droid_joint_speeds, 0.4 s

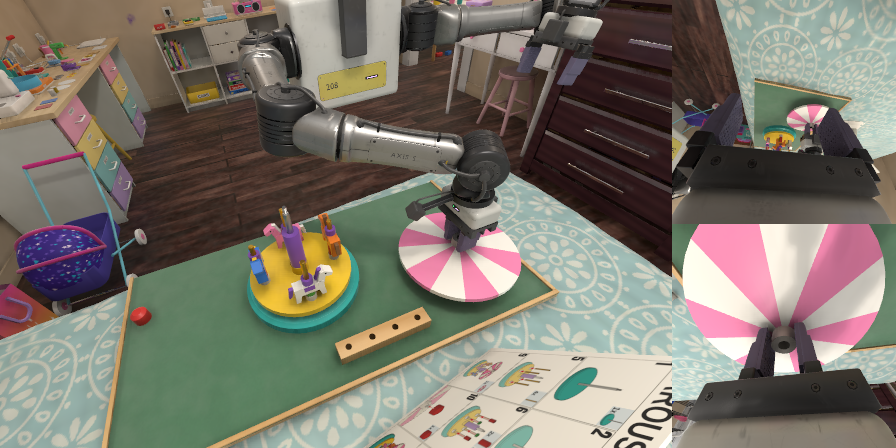R joints 88 9 -99 66 92 -81 -33, 616 -10 101, 0 0 -100, -100 0 0, 27. L joints 86 69 -64 118 108 -99 -35, 419 322 290, 1 -24 -97, 100 4 0, 94. Torso joints 166. Base. Camera 926 -345 542, -70 20 -68, 36 93 -9

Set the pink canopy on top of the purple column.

[0.30, 0.26, 0.18, 0.32, 0.16, -0.31, 0.05, 0.84, 0.00, 0.00, 0.00, 0.00, 0.00, 0.00, 0.00, 0.00, -0.001, 0.000, 0.000, 0.000]
